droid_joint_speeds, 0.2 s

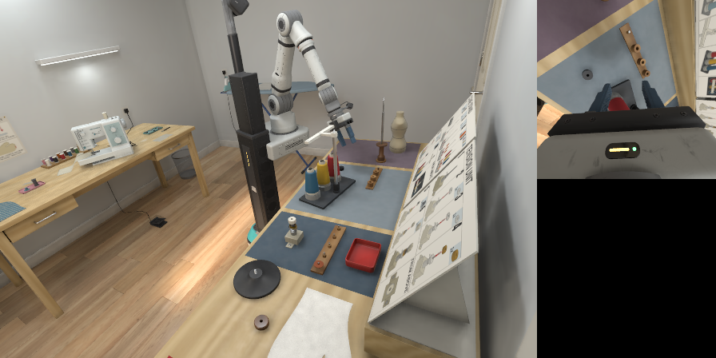R joints 90 16 134 41 3 50, 67 -465 958, 3 -46 -89, -1 -89 46, 55. Torso joints 514. Base. Camera -870 -1289 1493, 45 75 -48, 80 -58 -15

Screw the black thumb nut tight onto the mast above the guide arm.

[0.06, 0.16, -0.08, -0.35, 0.29, -0.34, 0.50, 0.000, 0.000, 0.000, 0.00]
